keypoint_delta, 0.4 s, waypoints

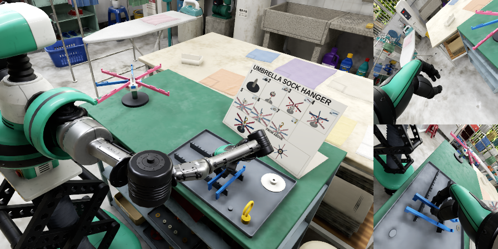R 119 667 600, 0 100 1, -70 -1 71, 3, tips 15 38 124, 23 56 125, 6 55 126, -10 40 62, -21 39 56. L -699 446 1312, 0 100 1, -63 1 -77, 18, tips 15 -30 125, 24 -63 125, 6 -63 125, -10 -40 66, -21 -39 60. Base. Camera 1578, 0 61 80, 100 0 0

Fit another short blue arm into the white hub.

R488421514497499502505499497t502515494i499492497m499492496r500500497l500500497 L500500500503500503497500496t500500500m500500500r500500500l500500500 B500500500
